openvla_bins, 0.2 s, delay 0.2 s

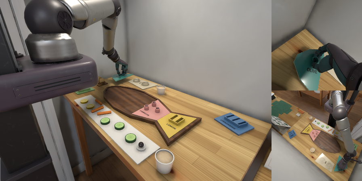R -114 -131 1172, 1 91 41, 70 -30 65, 22, tips 16 29 124, 23 66 125, 6 66 125, -10 41 57, -21 40 52. Base. Camera 413, -2 -91 -40

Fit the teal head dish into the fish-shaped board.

127 140 92 126 138 133 18 128 128 128 128 128 128 128 128 128 128 129 127 127 129 127 128 128 128
